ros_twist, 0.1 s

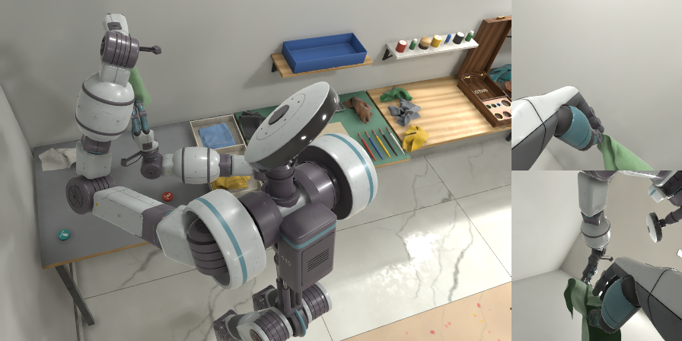R 709 114 420, 73 -15 67, -65 13 74, 30, tips 21 33 153, 30 83 154, 6 83 154. L 740 119 660, 48 -12 -87, -85 20 -49, 0, tips 20 -49 154, 30 -64 155, 4 -58 153. Base. Camera -381 511 1531, 45 -42 -78, -58 -81 10

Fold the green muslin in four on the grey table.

right_twist: {linear: {x: -0.001, y: 0.005, z: 0.049}, angular: {x: 0.00, y: 0.00, z: 0.00}}
right_gripper: {position: 0.030}
right_thumb: {thumb_x: 0.000, thumb_y: 0.000, thumb_z: 0.000}
right_index: {index_x: 0.000, index_y: 0.000, index_z: 0.000}
right_middle: {middle_x: 0.000, middle_y: 0.000, middle_z: 0.000}
left_twist: {linear: {x: 0.000, y: 0.000, z: 0.000}, angular: {x: 0.00, y: 0.00, z: 0.00}}
left_gripper: {position: 0.000}
left_thumb: {thumb_x: 0.000, thumb_y: 0.000, thumb_z: 0.000}
left_index: {index_x: 0.000, index_y: 0.000, index_z: 0.000}
left_middle: {middle_x: 0.000, middle_y: 0.000, middle_z: 0.000}
cmd_vel: {linear: {x: 0.000, y: 0.000}, angular: {z: 0.00}}
